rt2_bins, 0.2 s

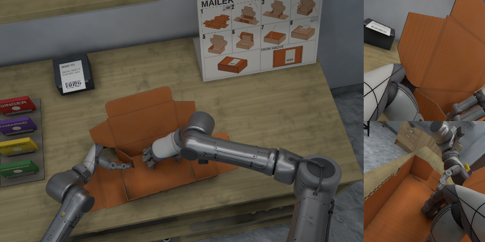R 590 -97 18, 2 1 -100, 1 100 1, 66, tips 12 10 134, 25 91 135, 6 92 135, -11 94 131. L 638 22 44, -3 -88 -47, -100 0 5, 49, tips 12 -9 134, 25 -74 136, 7 -74 135, -11 -73 132. Base. Camera 162 -68 1298, 40 -8 -91, -20 -98 0

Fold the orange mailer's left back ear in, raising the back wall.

0 128 128 128 128 128 128 90 128 128 128 128 128 128 128 128 128 128 128 128 127 127 128 127 122 130 146 128 128 128 128 131 128 128 131 128 128 131 128 128 128 128
